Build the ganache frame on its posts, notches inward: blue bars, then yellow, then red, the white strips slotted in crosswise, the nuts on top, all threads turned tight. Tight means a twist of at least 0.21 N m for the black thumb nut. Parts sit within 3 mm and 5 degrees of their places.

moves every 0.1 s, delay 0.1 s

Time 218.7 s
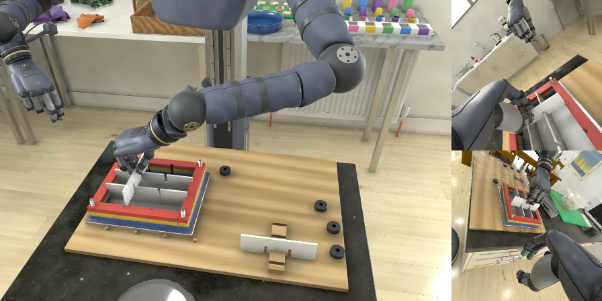C538 R392621445500600500568500427027t514525624i524568626m507568625r490540566l478539559e358578538 L451632404483598505597518483000t515460624i523446625m506446625r490457557l479461553e558580417

hold
L498500501500500497500
L497501501499500495500
L497503500499500496500
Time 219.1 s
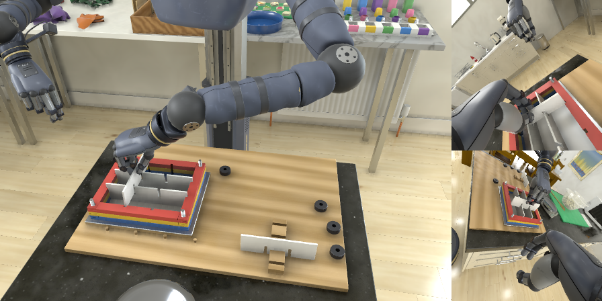C538 R392621445500600500568500427027t514525624i524568626m507568625r490540566l478539559e358578538 L450632404486599505597515483000t515460624i523446625m506446625r490457557l479461553e556579416

L499506500
L500506500
L501505500
L501503500
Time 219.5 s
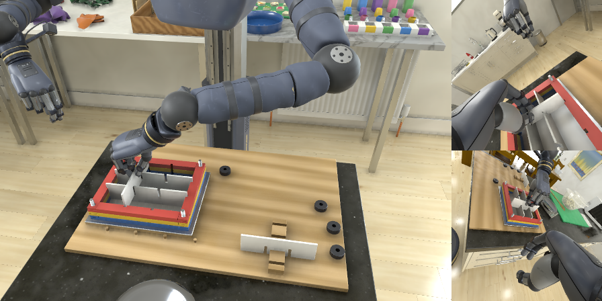C538 R392621445500600500568500427027t514525624i524568626m507568625r490540566l478539559e358578538 L450634404488599504598512483000t515460624i523446625m506446625r490457557l479461553e555580416

hold
hold
hold
L500501501
L500502501
